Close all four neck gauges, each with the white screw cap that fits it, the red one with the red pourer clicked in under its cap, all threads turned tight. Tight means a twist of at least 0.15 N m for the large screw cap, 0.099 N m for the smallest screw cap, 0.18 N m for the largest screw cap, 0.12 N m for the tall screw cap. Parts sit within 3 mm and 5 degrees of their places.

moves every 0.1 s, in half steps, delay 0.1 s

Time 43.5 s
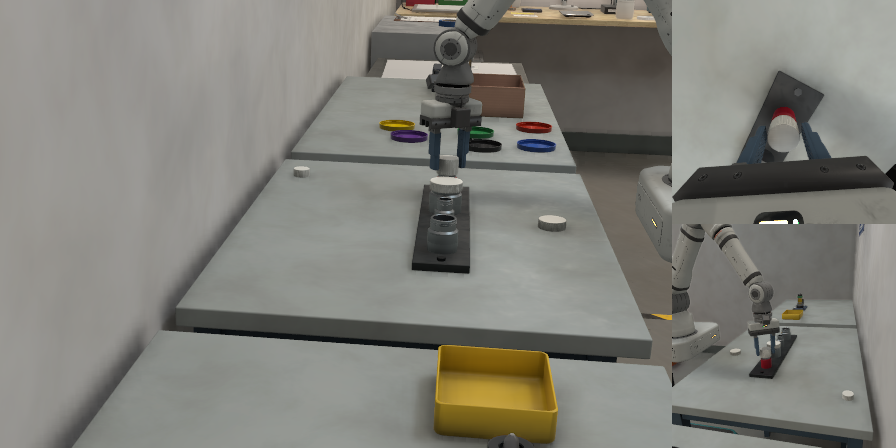C517 R557616720500600500586500551049e614487698

R500498500502384499500
R500500500500384500500
R500500500500384500500
R503498500502384499500
R500498500503384500500
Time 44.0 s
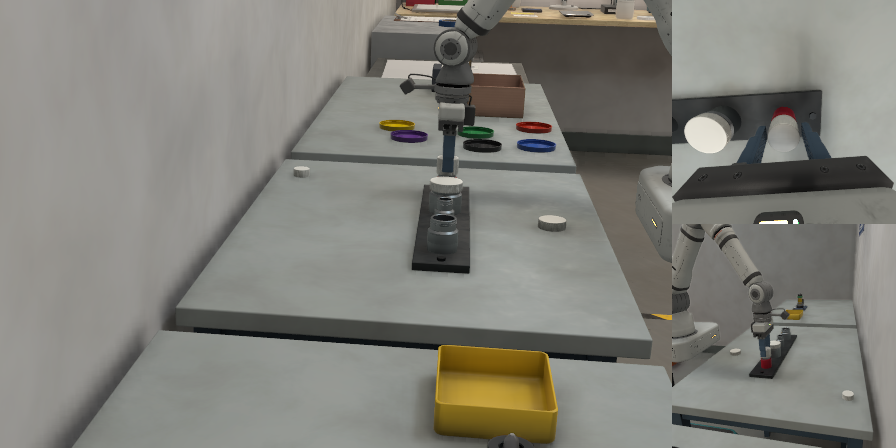C517 R557616720500600500499500600049e614487698

R500498500503384500500
R500500500502388499500
R500500500500422500500
R500500500500466500500
R500500500500492500500
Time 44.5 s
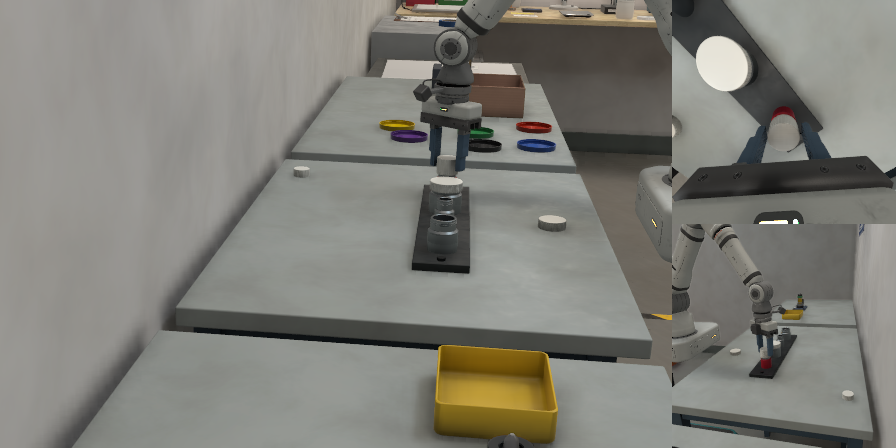C517 R557616720499600500424500564049e614487698

hold
R500500500
R500498500500500500487
hold
R500500500
hold
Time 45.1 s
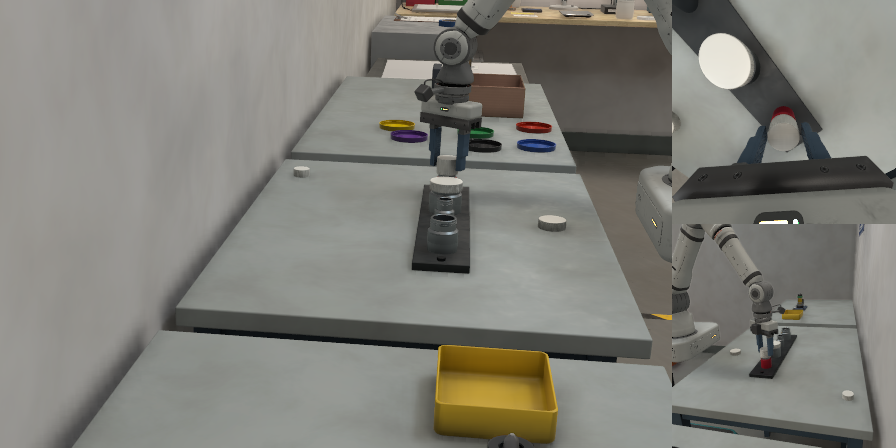C517 R557616720500600500423500563044e614487698

hold
hold
R501500502500504500494
R500500500500538500500
R500500500500580500500
R501500502498608501500
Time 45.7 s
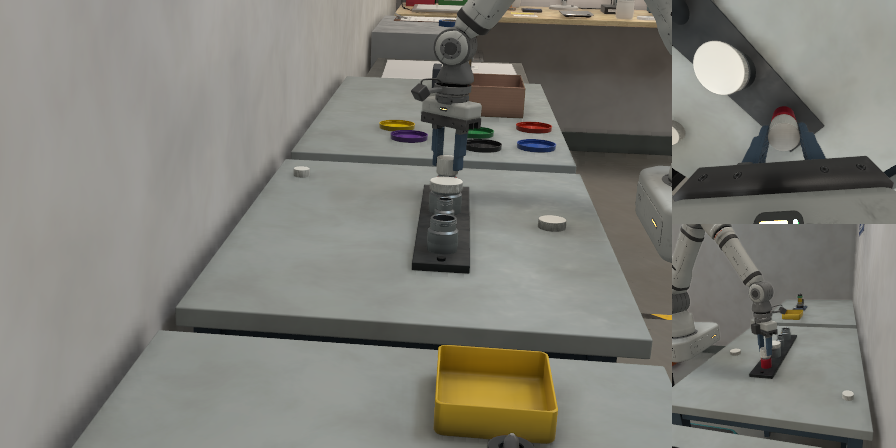C517 R557616720500600500435500576040e614487698

R500500500498614501500
R500500500498614501500
R500500500498614501500
R500500500498614501500
R500500500497616502500
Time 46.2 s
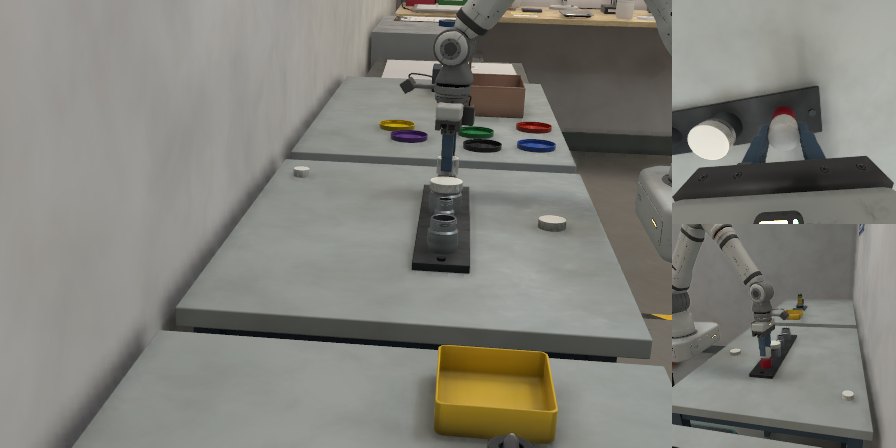C517 R557616720501600501530499595040e614487698

R500500500497616502500
R500500500498614504500
R500500500498614504500
R500500500498614504500
R500500500498614504500
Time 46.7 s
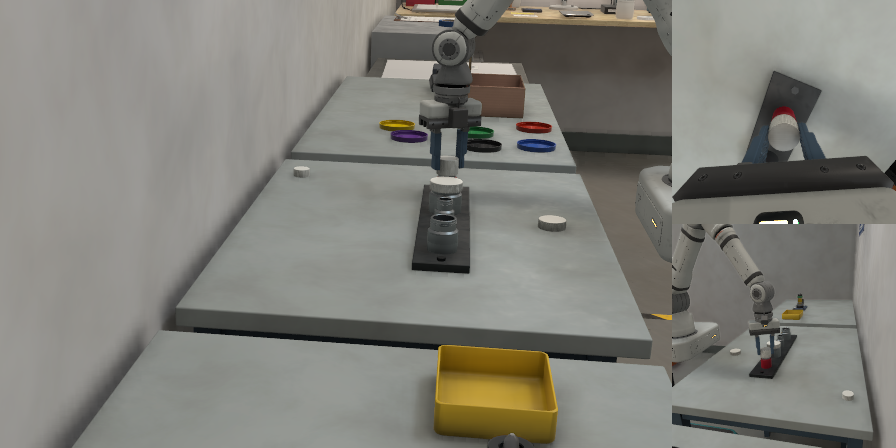C517 R557616720502600501597498523040e614487698

R500500500499614506500
R500500500499616506500
R500500500499616506500
R500500500501614504500
R498500501501612504500
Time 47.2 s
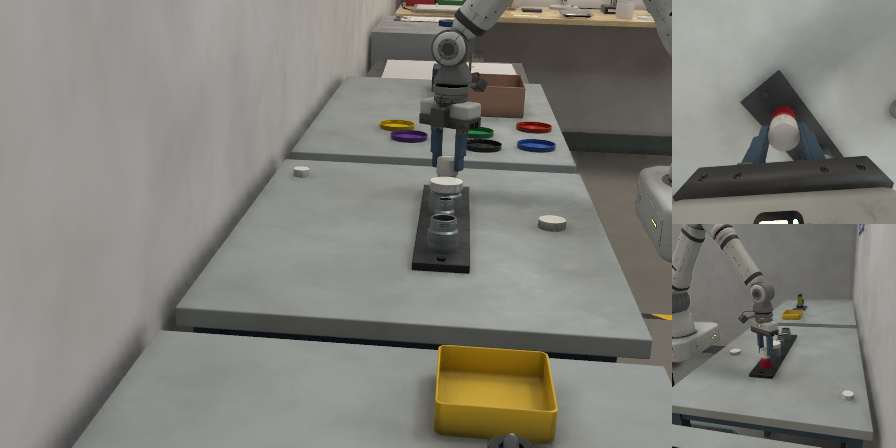C517 R557616720502600499570498429040e613487698

R500500500502598506500
R500500500504578505500
R500500500502556503500
R500500500502536503500
R501500502502520503500
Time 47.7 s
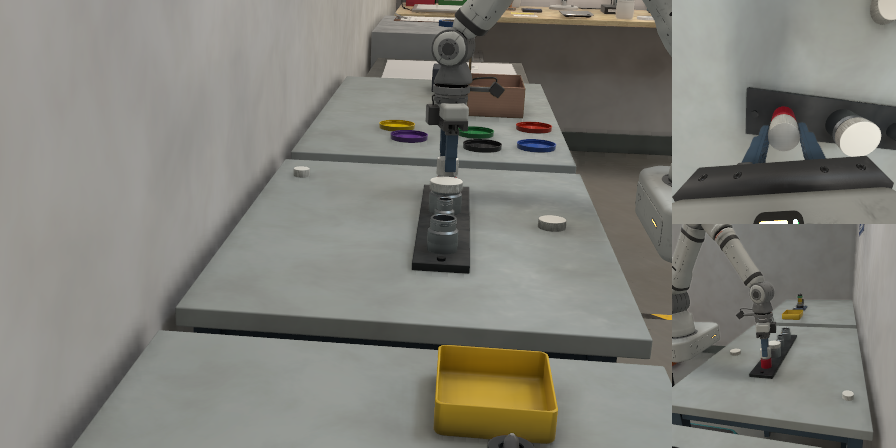C517 R557616720501600499507499400040e613487698

hold
hold
R500500500500500500500
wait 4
R500500500500506500500
R500500500500510500500
hold
hold
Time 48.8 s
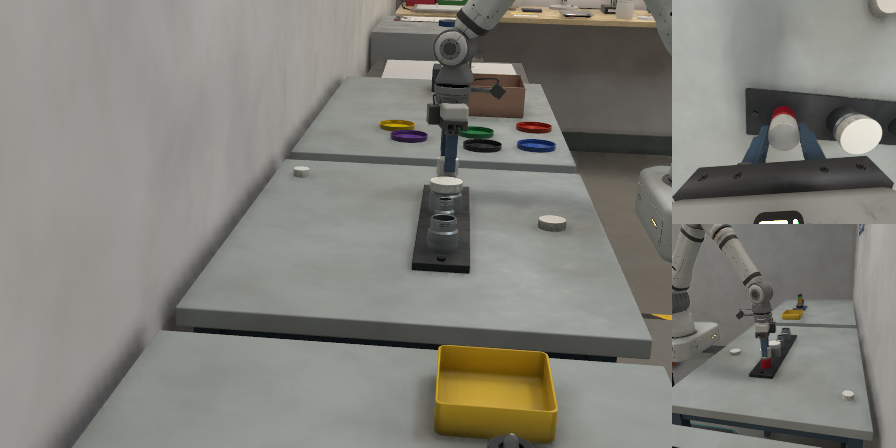C517 R557616720500600499506499400040e614487698

R500500500500510500510
hold
hold
hold
R500498500500500500500
R500488500500490500500
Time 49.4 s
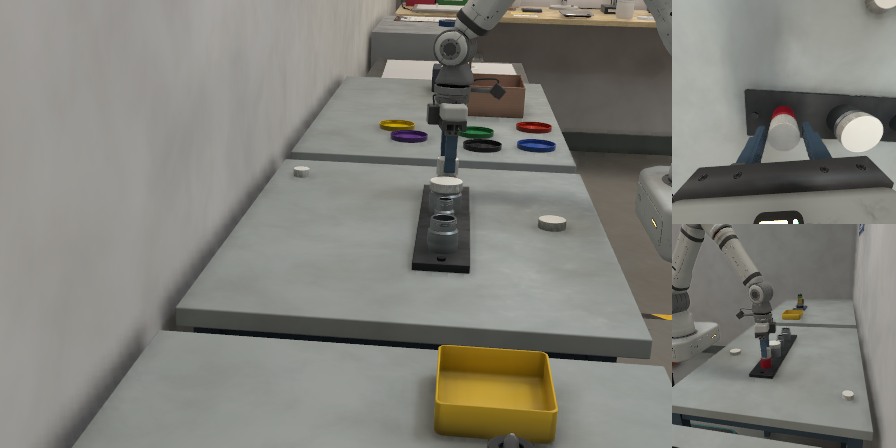C517 R557616719500600499502499400050e614487698

R500474500500476500500
R502456499502452499500
R498446501502430499503
R490456507502418499500
R479474516500414497500
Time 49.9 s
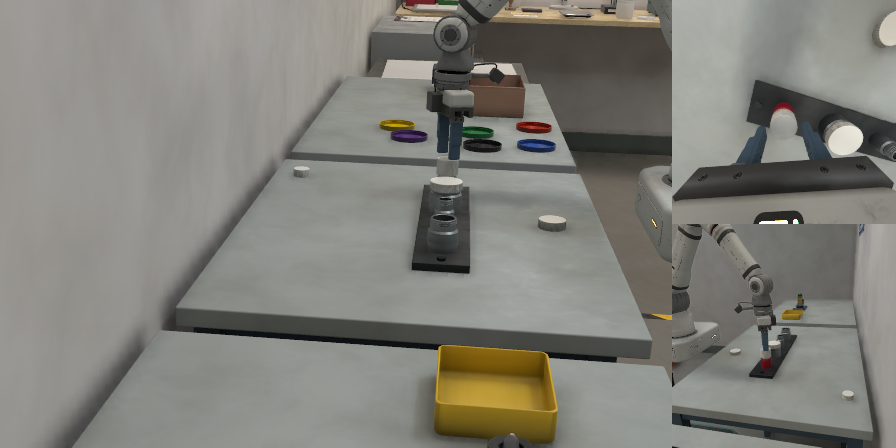C517 R556608719500600499534499406050e618484697

R456490531502414496500
R432498546506414495500
R408500561509414496500
R393500570509414496500
R385500576510412497500
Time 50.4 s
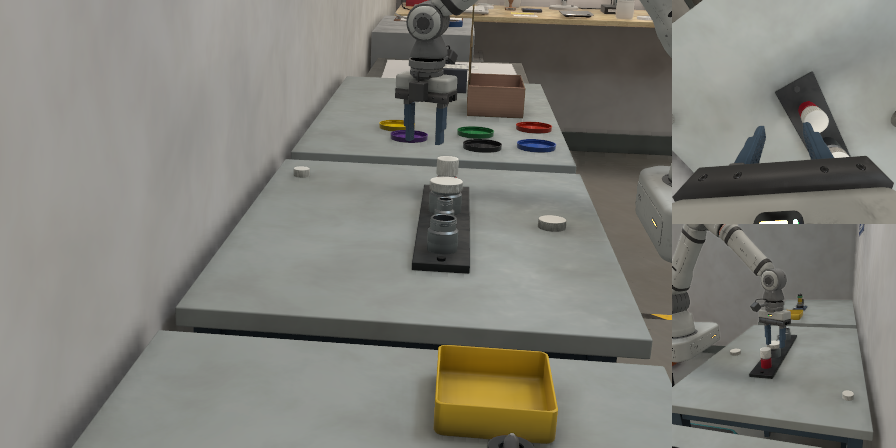C517 R543605729503600504590499456053e610490700

R380500577513412500500
R379500575512412503500
R377504576512412503500
R377518576512412506500
R381536574510412507500
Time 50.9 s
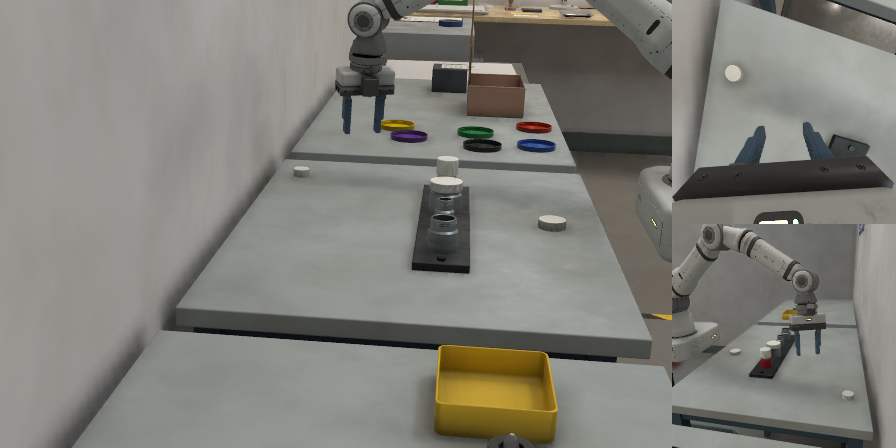C517 R512605748497599513594499533053e593510708

R395558563509414508500
R414568552506420508500
R438558534505438506500
R463538520504460505500
R482518509501480504500
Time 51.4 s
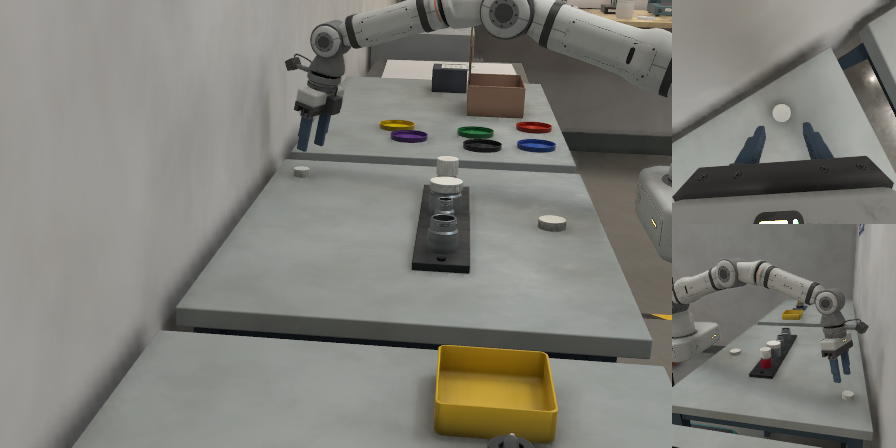C517 R487618763483598511550499586053e580542718

hold
hold
hold
hold
hold
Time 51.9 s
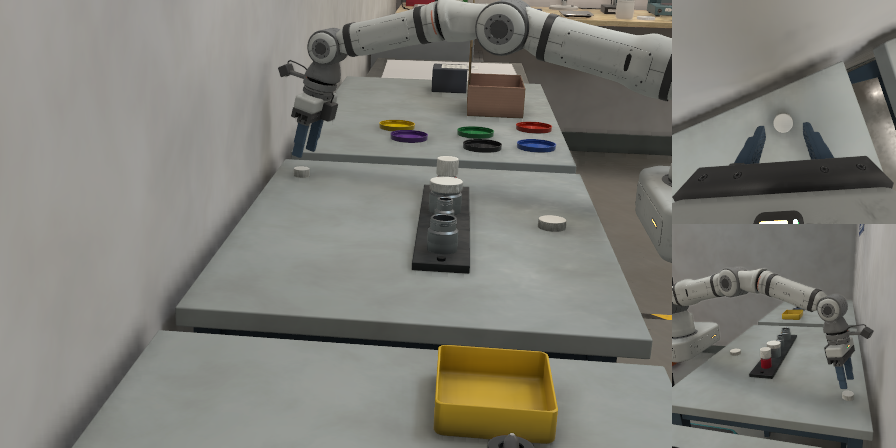C517 R485621764480597510542500591053e579547719

R499516498500500500491
R497532500
R497544500
R497544500
R500534500
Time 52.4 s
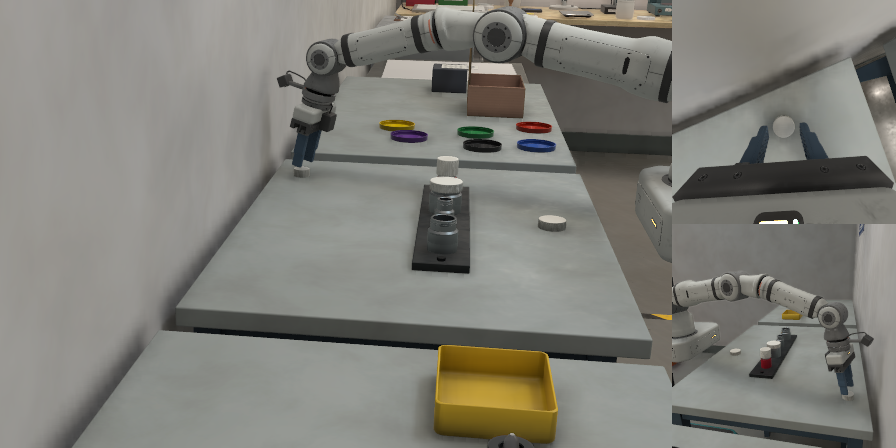C517 R484628764480598509542500591044e579550720

R502522499
R500510500
hold
R500500500
hold
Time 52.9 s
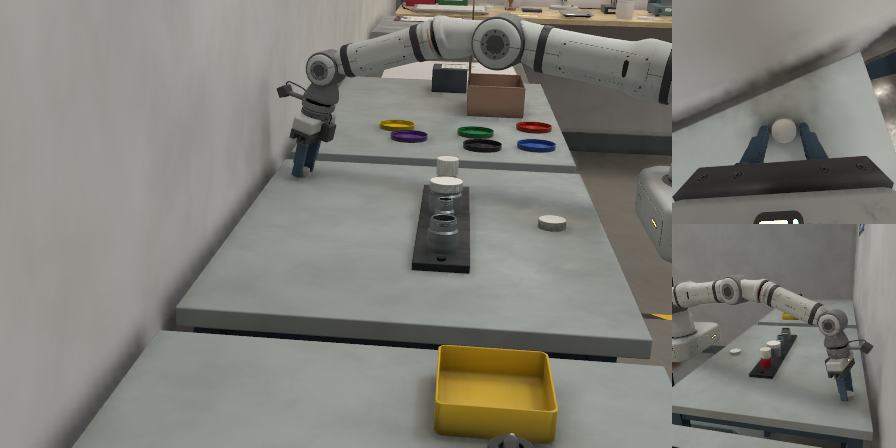C517 R484632764480597510542500591044e578554720

R502498499500500500484
hold
hold
hold
R500498500
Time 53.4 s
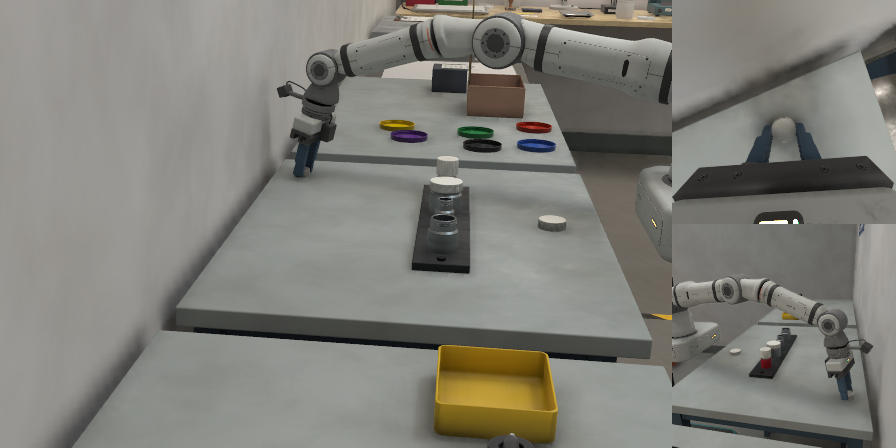C517 R484632764480597509542500591033e578553720

R502488499500498500500
R505474494500490500495
R512446476500470500500
R525424456500448500500
R542408429502426499500
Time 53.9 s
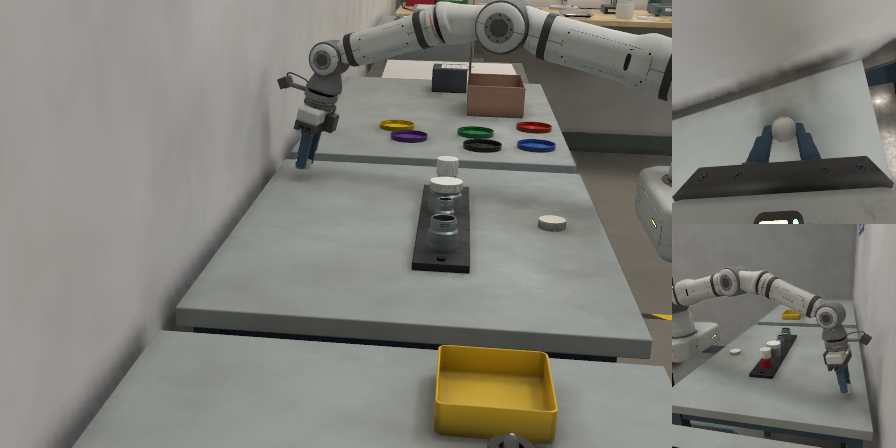C517 R486624761479597507529500596033e579546719

R555410407502412499500
R565430389500402497500
R573454381499400498500
R577478375499398498500
R580492376499396498500
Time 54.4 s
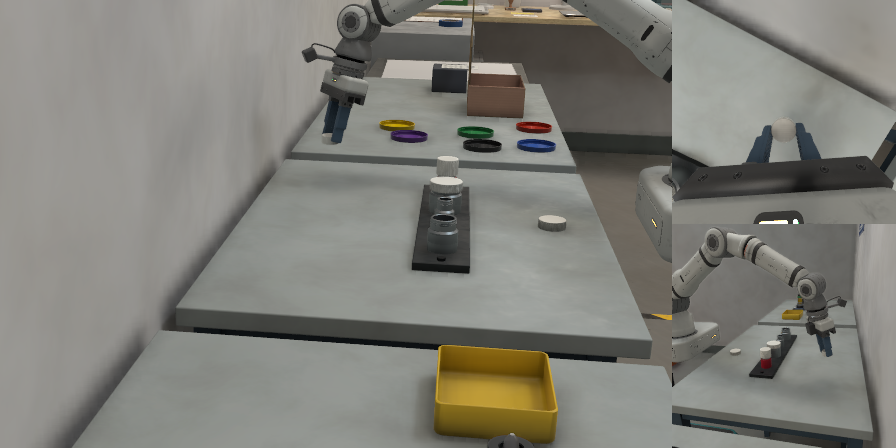C517 R502607735480597489450499587033e591514710

R580500376500394497500
R578502377500394497500
R580502376500394497500
R581502377499392498500
R580502380499390498500
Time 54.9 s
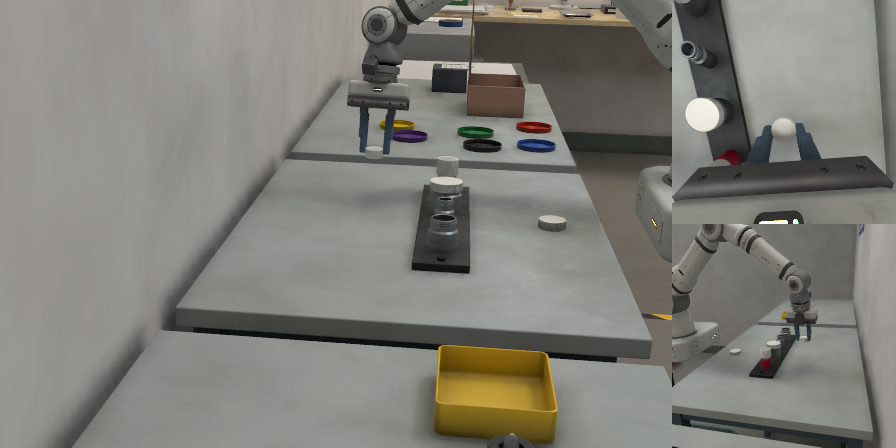C517 R522606703497598478401500510033e599499697

R580500383500388497500
R578500384502388499500
R575500389500388500500
R565500407499394498500
R552500426500404497500
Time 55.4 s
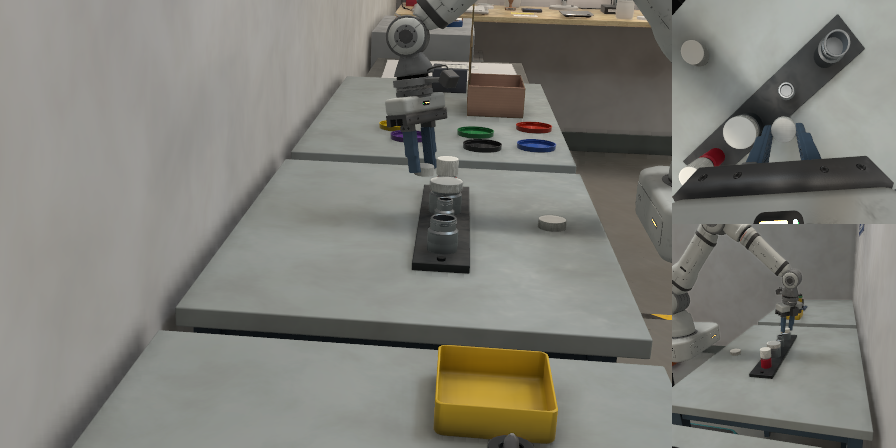C517 R543606674517598486438500422033e605491681

R536502451500428497500
R520500470500452500500
R509500488498476501500
R502498496
hold
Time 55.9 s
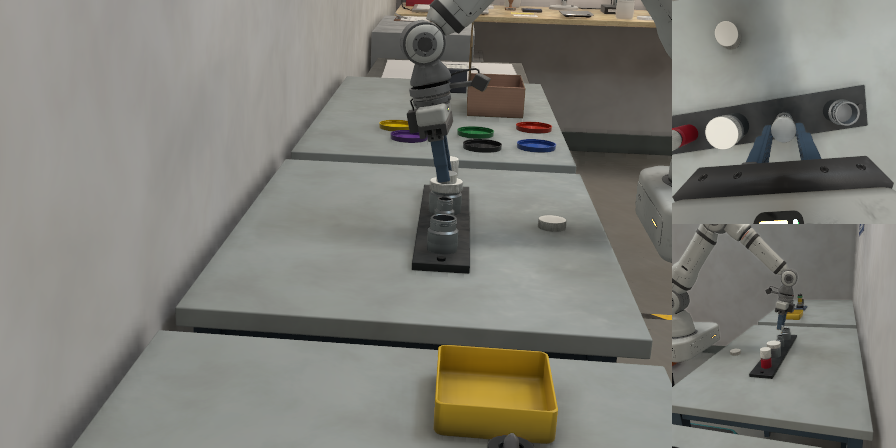C517 R550606664522597496481500402033e608489673

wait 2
R501510502
R502522503
R501530502
R501532502
R500530500
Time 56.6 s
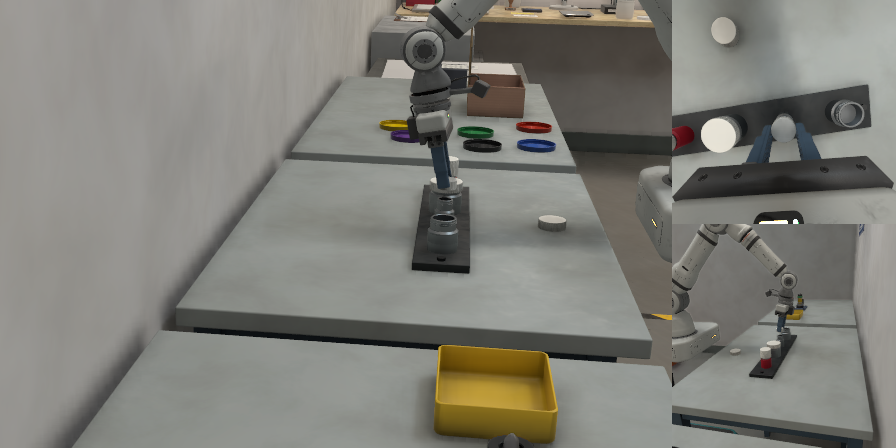C517 R550610665522597496481500402033e606490673

R500524500
R500520500
R503518500
R503512500
R503506500
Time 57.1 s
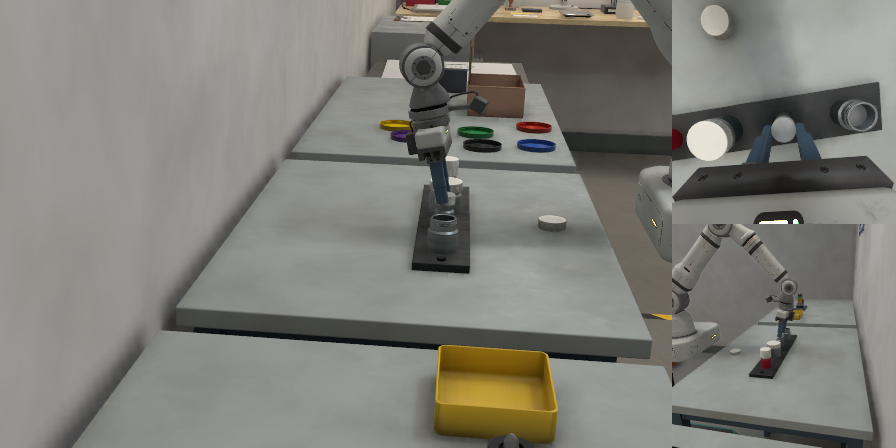C517 R549616665522597496481500402033e603493672

hold
hold
R503506500500544500500
R503508500500590500500
R503508500500614500500
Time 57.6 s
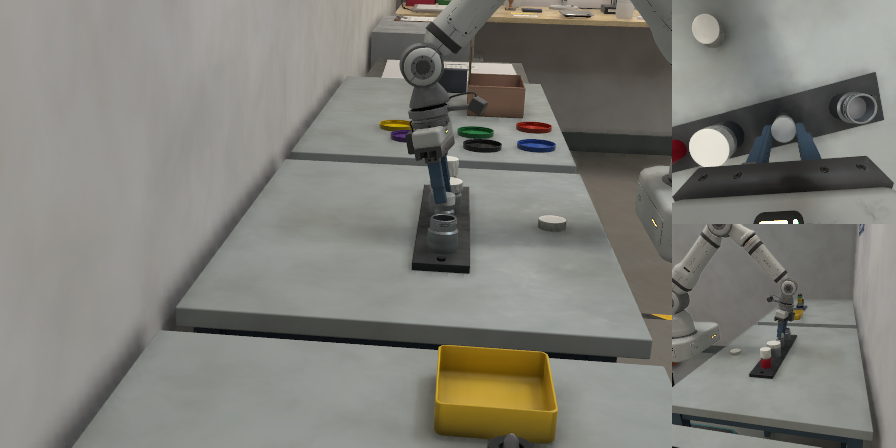C517 R549616665521597492462500408033e603493673

R503506500500614500500
R503506500498614501500
R503506500500614500500
R502506499500614500500
R502506499498614501500
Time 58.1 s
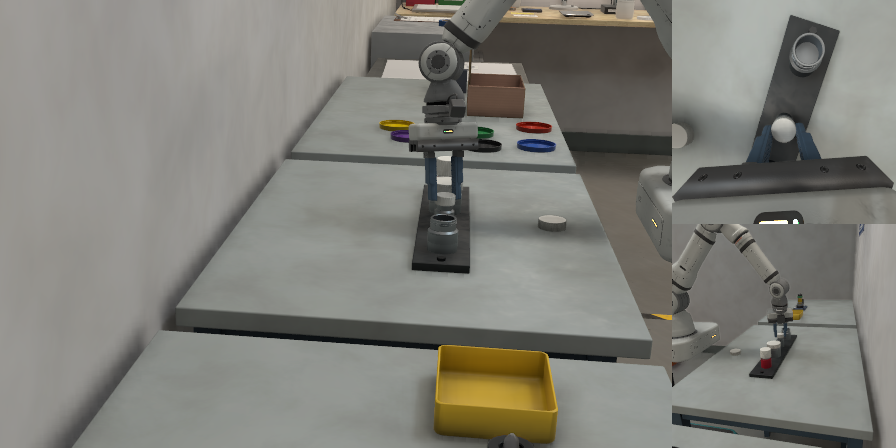C517 R550616665504598478401501484033e607489677

R502506499498616501500
R502506499500614500500
R500506500498606501500
R500506500498596501500
R499506498500588500500
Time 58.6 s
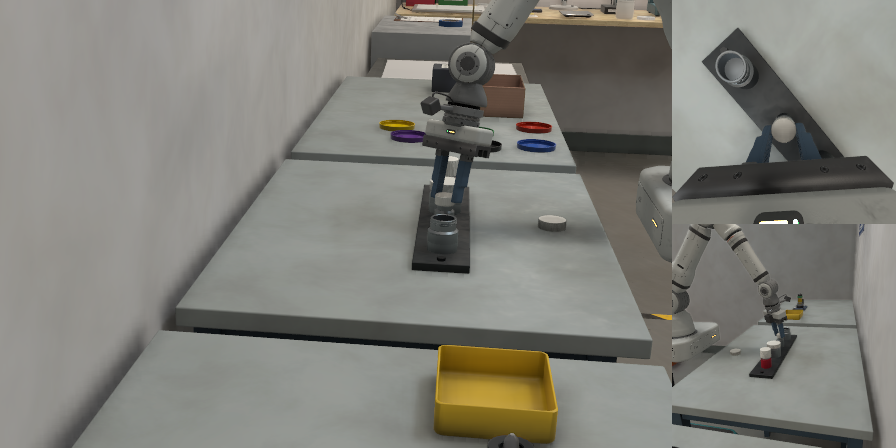C517 R550616665484598485431500573033e614484676

R499506498500580500500
R499506498500574503500
R497506500498572501500
R499506498498572501500
R497506500500574500500
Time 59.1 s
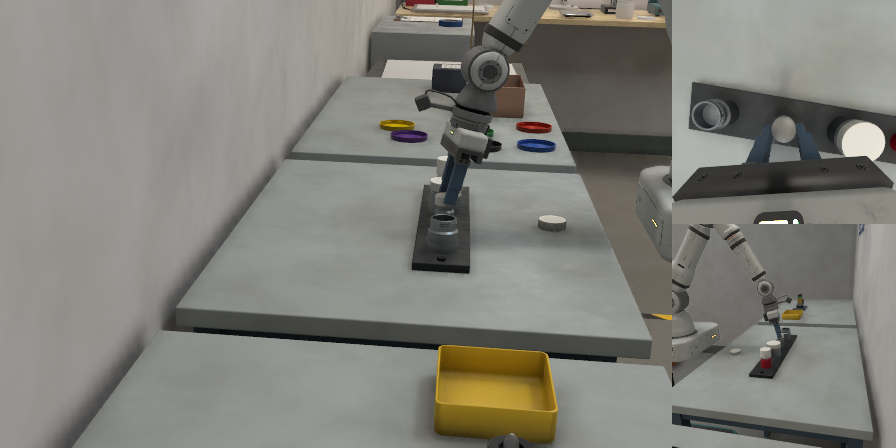C517 R551617665478598498493500600033e616483672

R499506498500576500500
R499506498498584501500
R499506498498592501500
R497506500500602500500
R497506500500608500500
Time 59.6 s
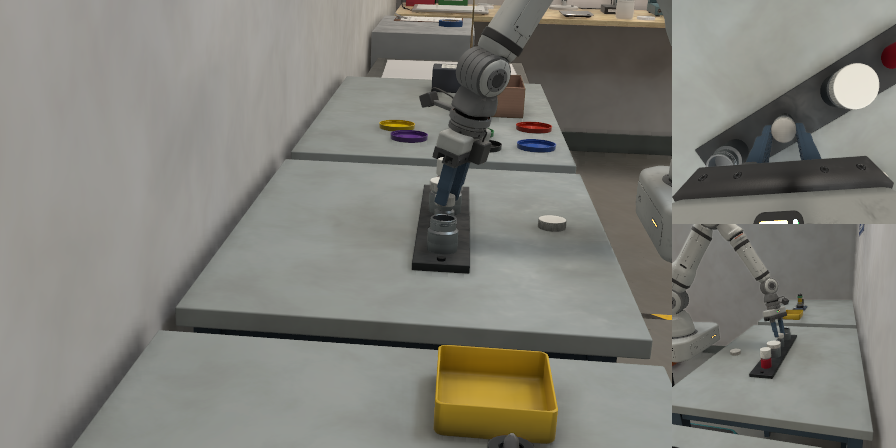C517 R550617664483597514563500578033e615484667

R498506501498612501500
R498506501498614501500
R498506501500616500500
R498506501498616501500
R500508503498614501500
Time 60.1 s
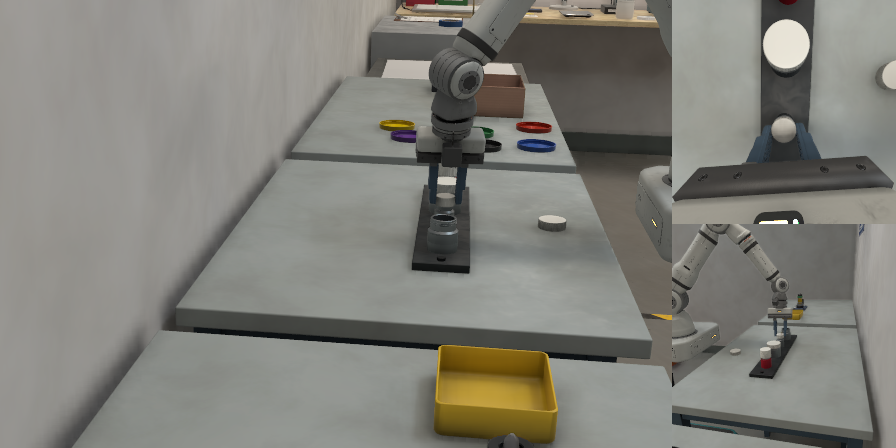C517 R550617664503597523599499489033e609489664

R500508503498614501500
R501508502498614501500
R501508502498612501500
R501508502500578500500
R501506502500536500500
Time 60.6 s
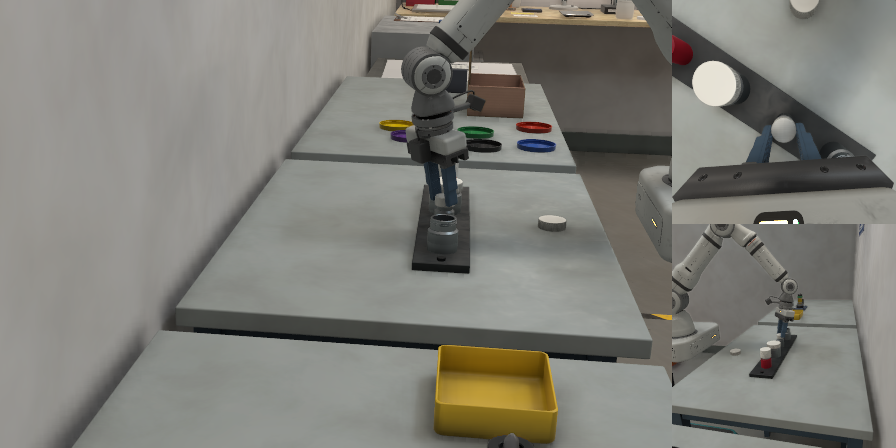C517 R550617664520597511546500411033e603493667

hold
hold
R500500500
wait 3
R500500500500500500510
R500500500500500500508
hold
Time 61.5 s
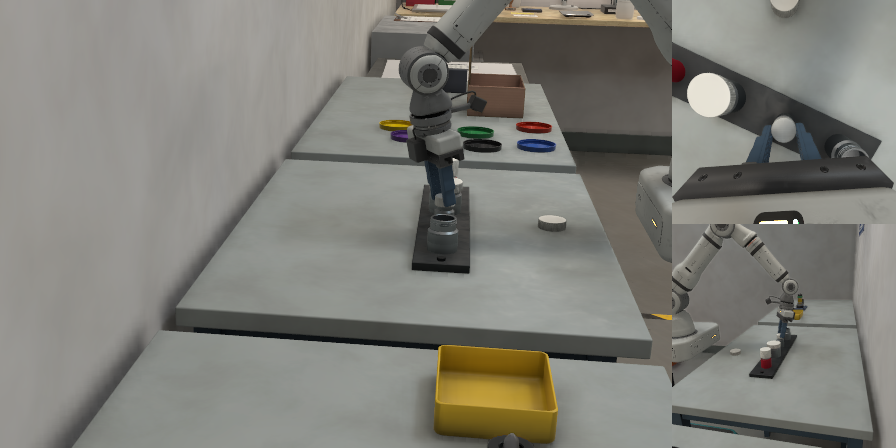C517 R549617664521597509539500408033e602494668

hold
hold
R500502500498472501500
R503504500498426504500
R504504499496394505500
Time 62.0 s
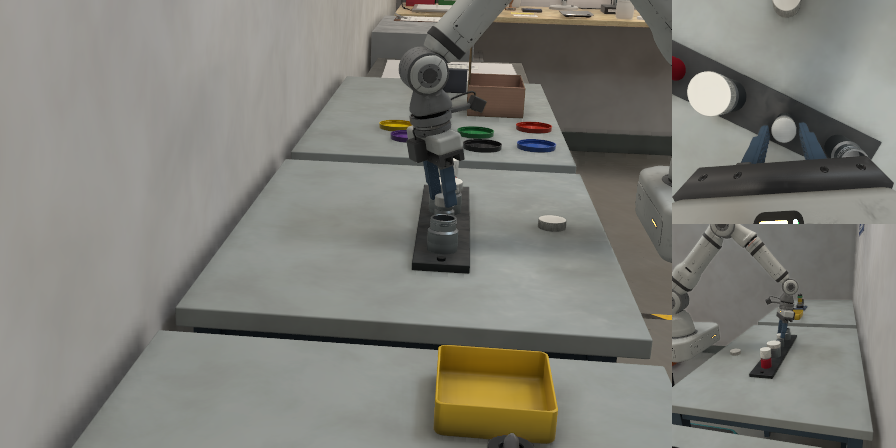C517 R549617664520597510545500411041e602494668

R503500498496384505500
R500498500495384504500
R500498500494384502500
R500500500494384499500
R501498502494384499500
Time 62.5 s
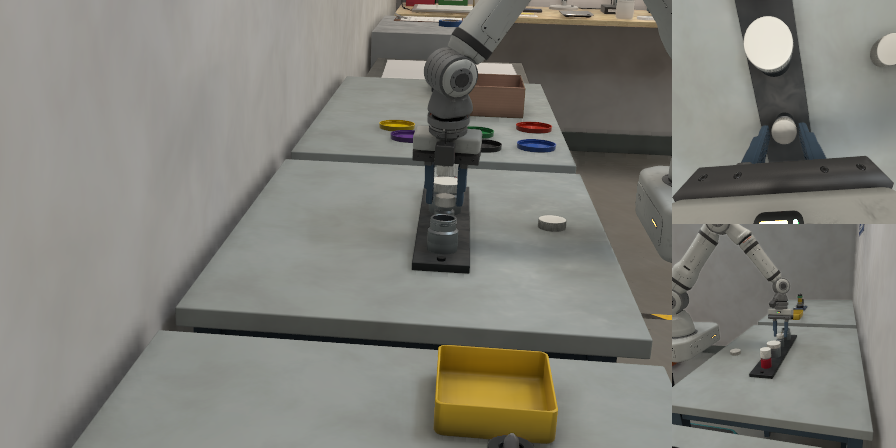C517 R550617664502599517599500490041e609489666

R501498502495386496500
R501498502495388496500
R500500500496390495500
R500500500496390495500
R500498500498388494500
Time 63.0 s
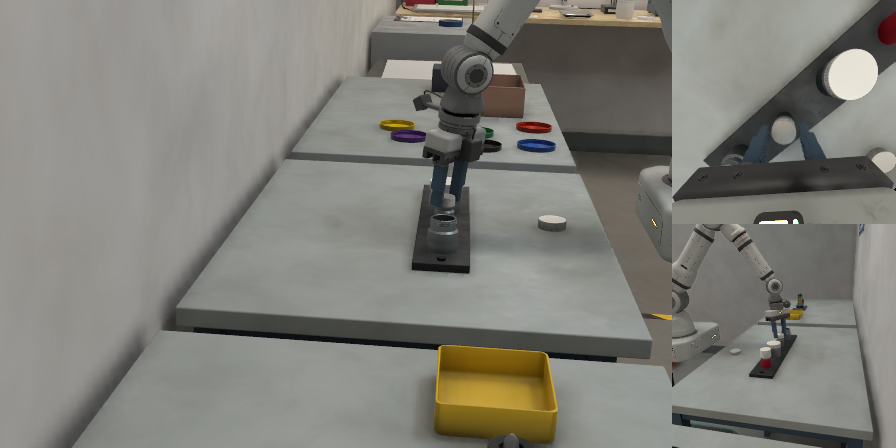C517 R550617665492599507561500579041e612486669

R498498501501386494500
R498498501501384494500
R500500500502382493500
R500500500504382495500
R500500500504384495500
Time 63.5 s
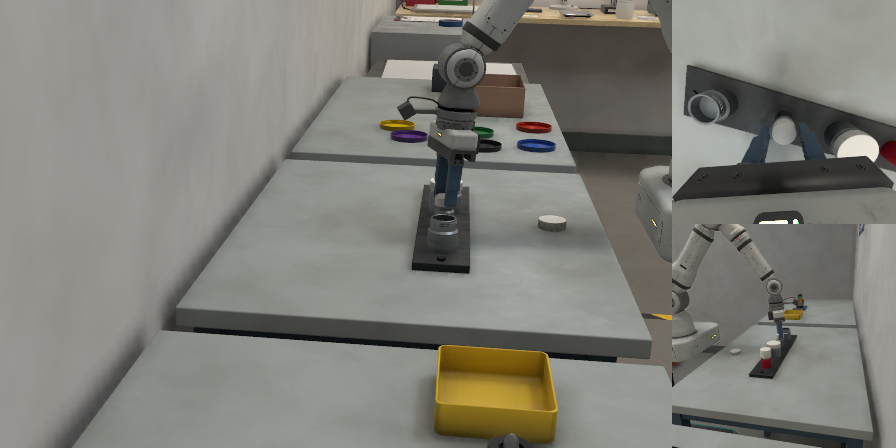C517 R550617665495600498465500593041e612486672

R500498500506384495500
R500498500508382497500
R502500499506404498500
R500500500503448498500
hold
